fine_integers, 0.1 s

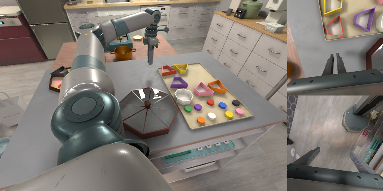R 438 -393 295, 0 0 -100, 0 100 0, 128. L 488 733 98, -1 0 -100, -24 -97 0, 12. Base. Head 62 44. Camera 92 74 540, 33 63 -70, 88 -47 0
43769,-39338,29475,5,-31397,9,12800,48807,73333,9777,31159,-3827,-156,1247,0,0,0,10832,7696

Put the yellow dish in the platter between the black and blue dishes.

43763,-39366,29420,-1,-31386,-11,12800,56492,68938,9819,30937,-5595,3,1247,-4,8,1,10823,7694
